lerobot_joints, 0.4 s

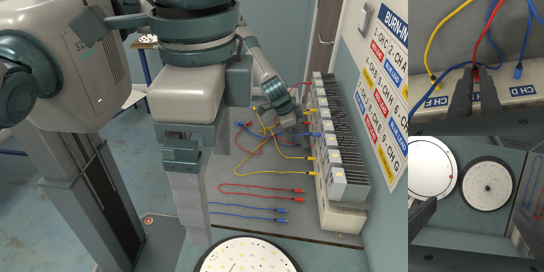R joints -22 132 31 121 -55 73 -135, 463 -331 474, 0 0 -100, 0 100 0, 128. L joints 65 46 -97 101 36 -58 74, 672 268 50, 49 0 -87, 1 100 0, 11. Torso joints 831. Base. Camera 522 -538 720, -22 75 -62, 97 21 -9
{"right_j1.pos": -22.1, "right_j2.pos": 132.3, "right_j3.pos": 31.2, "right_j4.pos": 120.9, "right_j5.pos": -54.7, "right_j6.pos": 72.9, "right_j7.pos": -134.7, "right_grip.pos": 100, "left_j1.pos": 64.9, "left_j2.pos": 45.6, "left_j3.pos": -96.9, "left_j4.pos": 100.7, "left_j5.pos": 36.3, "left_j6.pos": -57.8, "left_j7.pos": 73.9, "left_grip.pos": 8, "t1.pos": 830.8, "forward.pos": 0.0, "left.pos": 0.0, "turn_left.pos": 0.0}

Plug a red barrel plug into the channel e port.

{"right_j1.pos": -22.3, "right_j2.pos": 132.5, "right_j3.pos": 31.3, "right_j4.pos": 120.7, "right_j5.pos": -54.7, "right_j6.pos": 72.9, "right_j7.pos": -134.8, "right_grip.pos": 100, "left_j1.pos": 65.4, "left_j2.pos": 44.6, "left_j3.pos": -96.6, "left_j4.pos": 98.1, "left_j5.pos": 37.8, "left_j6.pos": -57.0, "left_j7.pos": 72.4, "left_grip.pos": 0, "t1.pos": 830.7, "forward.pos": 0.0, "left.pos": 0.0, "turn_left.pos": 0.0}
